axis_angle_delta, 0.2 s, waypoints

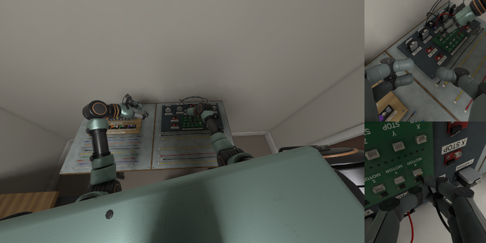R 603 -156 62, 47 32 -83, 20 87 45, 0, tips 0 -1 145, 12 6 148, -12 1 147. L 552 102 268, 37 -64 -67, -87 -50 0, 30, tips 0 24 130, 12 -23 131, -12 -23 130. Base. Camera 121 -15 812, 50 -11 -86, -22 -98 0

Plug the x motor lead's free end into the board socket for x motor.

right position: 0.0 0.0 0.0; rotation: -0.02 -1.00 -0.04 0.1; gripper: 0.0; thumb: 0.0 0.9 -0.4; index: 0.0 -1.1 -0.5; middle: 0.0 -0.9 -0.4
left position: 0.0 0.0 0.0; gripper: 3.0; thumb: 0.0 0.0 0.1; index: 0.0 0.0 0.0; middle: 0.0 0.0 0.0
base: 0.0 0.0 0.0
